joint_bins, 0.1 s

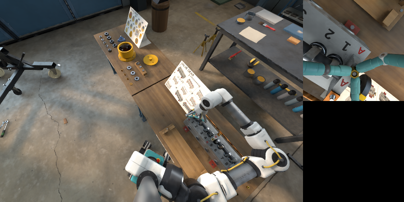R joints 100 45 -89 104 -84 93 172, 486 -131 166, -1 2 -100, 38 92 2, 9, tips 0 -9 166, 13 4 167, -7 8 166. Torso joints 312. Base. Camera 91 20 1016, 39 21 -90, 46 -89 -1

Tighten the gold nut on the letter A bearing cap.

128 128 128 128 128 128 128 6 128 124 130 134 130 131 124 130 131 128 128 128 128
